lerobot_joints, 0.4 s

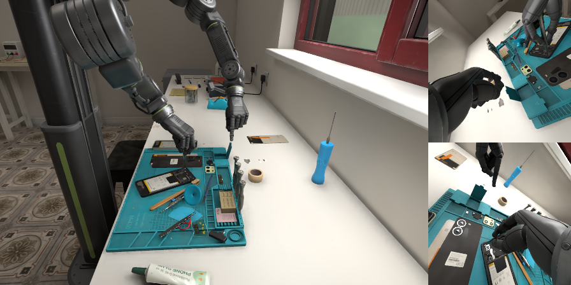R joints 25 42 -101 107 164 76 -57, 278 -161 826, 0 6 -100, 95 -32 -2, 3, tips 12 31 104, 20 47 106, 5 48 105, -8 34 52, -18 34 47. L joints 61 4 -122 57 123 -17 -55, 434 -71 845, -6 0 -100, -13 99 1, 0, tips 28 -65 79, 24 -89 104, 5 -33 54, -8 -32 49, -18 -31 46. Torso joints 928. Base. Camera 324 -808 1180, 6 89 -45, 100 -6 2
{"right_j1.pos": 25.2, "right_j2.pos": 42.5, "right_j3.pos": -101.5, "right_j4.pos": 106.7, "right_j5.pos": 163.5, "right_j6.pos": 75.8, "right_j7.pos": -57.4, "right_grip.pos": 4, "right_thumb_x.pos": 12.5, "right_thumb_y.pos": 31.5, "right_thumb_z.pos": 103.9, "right_index_x.pos": 20.1, "right_index_y.pos": 46.5, "right_index_z.pos": 105.5, "right_middle_x.pos": 5.5, "right_middle_y.pos": 47.6, "right_middle_z.pos": 105.2, "right_ring_x.pos": -7.9, "right_ring_y.pos": 34.5, "right_ring_z.pos": 51.7, "right_little_x.pos": -18.2, "right_little_y.pos": 33.5, "right_little_z.pos": 46.7, "left_j1.pos": 60.8, "left_j2.pos": 4.2, "left_j3.pos": -122.0, "left_j4.pos": 57.4, "left_j5.pos": 123.4, "left_j6.pos": -17.4, "left_j7.pos": -55.1, "left_grip.pos": 0, "left_thumb_x.pos": 27.7, "left_thumb_y.pos": -65.2, "left_thumb_z.pos": 79.1, "left_index_x.pos": 23.6, "left_index_y.pos": -89.1, "left_index_z.pos": 104.2, "left_middle_x.pos": 4.6, "left_middle_y.pos": -33.4, "left_middle_z.pos": 53.7, "left_ring_x.pos": -7.9, "left_ring_y.pos": -31.7, "left_ring_z.pos": 49.4, "left_little_x.pos": -18.2, "left_little_y.pos": -31.3, "left_little_z.pos": 46.2, "t1.pos": 927.9, "forward.pos": 0.0, "left.pos": 0.0, "turn_left.pos": 0.0}

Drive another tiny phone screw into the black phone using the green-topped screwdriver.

{"right_j1.pos": 24.8, "right_j2.pos": 42.6, "right_j3.pos": -101.0, "right_j4.pos": 106.9, "right_j5.pos": 163.3, "right_j6.pos": 75.8, "right_j7.pos": -57.8, "right_grip.pos": 0, "right_thumb_x.pos": 13.0, "right_thumb_y.pos": 35.6, "right_thumb_z.pos": 102.7, "right_index_x.pos": 20.2, "right_index_y.pos": 44.8, "right_index_z.pos": 105.5, "right_middle_x.pos": 5.4, "right_middle_y.pos": 46.4, "right_middle_z.pos": 104.9, "right_ring_x.pos": -8.0, "right_ring_y.pos": 34.5, "right_ring_z.pos": 51.6, "right_little_x.pos": -18.0, "right_little_y.pos": 33.6, "right_little_z.pos": 46.7, "left_j1.pos": 60.9, "left_j2.pos": 4.3, "left_j3.pos": -122.1, "left_j4.pos": 57.6, "left_j5.pos": 123.4, "left_j6.pos": -17.4, "left_j7.pos": -55.0, "left_grip.pos": 0, "left_thumb_x.pos": 27.7, "left_thumb_y.pos": -65.3, "left_thumb_z.pos": 78.9, "left_index_x.pos": 24.0, "left_index_y.pos": -92.3, "left_index_z.pos": 102.3, "left_middle_x.pos": 4.6, "left_middle_y.pos": -33.4, "left_middle_z.pos": 53.6, "left_ring_x.pos": -7.9, "left_ring_y.pos": -31.8, "left_ring_z.pos": 49.3, "left_little_x.pos": -18.1, "left_little_y.pos": -31.3, "left_little_z.pos": 46.1, "t1.pos": 927.5, "forward.pos": 0.0, "left.pos": -0.1, "turn_left.pos": 0.0}
